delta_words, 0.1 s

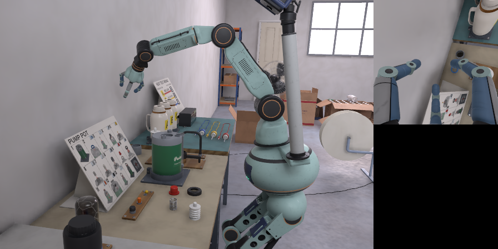R -289 205 1549, -41 76 51, 73 61 -32, 68, tips 0 -42 147, 36 21 147, -36 21 147. Base. Camera 582, 0 24 97, 100 -2 0

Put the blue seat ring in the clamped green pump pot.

R left 13 down 49 away 14 tipnear 8 cw 6 tipleft 1 open 1t500500500i501500500m499500500 B500500500
